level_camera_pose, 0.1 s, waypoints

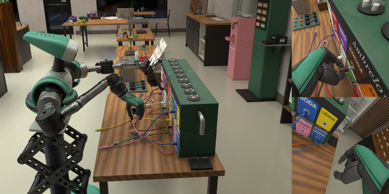R -57 611 1324, 1 100 0, 99 -1 -12, 13, tips 15 27 125, 15 67 125, 6 43 74, -10 40 66, -21 39 59. L 90 671 1918, 50 85 -16, 5 -21 -98, 2, tips 13 -35 123, 16 -60 125, 7 -45 63, -10 -43 56, -22 -42 51. Base. Camera 875, -1 36 93, 100 2 0
R486653581501600500599499488013t500500500i500500500m500500500r500500500l500500500 L523668730550585484505479402002t500500500i500500500m500500500r500500500l500500500 B500500500

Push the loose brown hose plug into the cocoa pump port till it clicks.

R486653581501600500599499486014 L520668729550585484504479402000t505472488i506529486r500501500
